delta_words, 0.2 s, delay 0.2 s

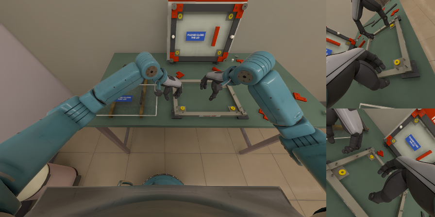R 208 377 357, 0 100 -1, -22 1 97, 60, tips 15 9 124, 24 84 126, 6 84 125. L 43 413 359, -2 100 0, -89 -2 -46, 28, tips 15 -25 124, 24 -68 125, 6 -68 125. Base. Head 0 55. Camera 500, 0 82 57, 100 0 0

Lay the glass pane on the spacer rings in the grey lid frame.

R left 95 down 13 away 17 cw 6 open 1t500500500i500500500m500500500 L left 94 away 25 cw 17 tipright 1 close 1t500499500i501499500m501500500 B500500500 E501500
